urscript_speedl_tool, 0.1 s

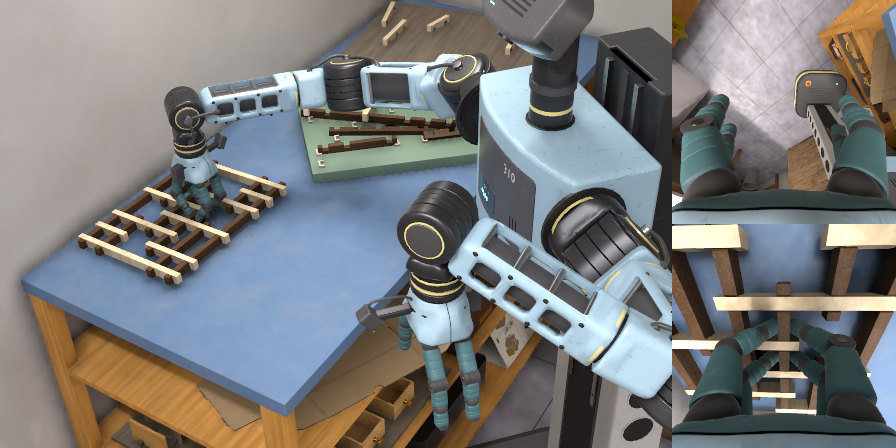R -324 1091 1523, -1 100 -1, 82 0 -57, 5, tips 19 -10 130, 19 11 131, -19 11 130, -19 -10 131. L 71 825 801, 0 100 0, -26 0 96, 112, tips 19 65 131, 19 -65 131, -19 -65 131, -19 65 131. Base. Camera 1911, -3 60 80, 100 6 0

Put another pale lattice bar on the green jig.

speedl(in_tool([0.006, 0.003, 0.003, 0.00, 0.00, 0.00]), a=5) # right
rq_move(255) # right
set_thumb([0.000, 0.000, 0.000]) # right
set_index([0.000, 0.000, 0.000]) # right
set_middle([0.000, 0.000, 0.000]) # right
set_ring([0.000, 0.000, 0.000]) # right
speedl(in_tool([0.000, 0.000, 0.000, 0.00, 0.00, 0.00]), a=5) # left
rq_move(0) # left
set_thumb([0.000, 0.000, 0.000]) # left
set_index([0.000, 0.000, 0.000]) # left
set_middle([0.000, 0.000, 0.000]) # left
set_ring([0.000, 0.000, 0.000]) # left
set_base([0.000, 0.000, 0.00])
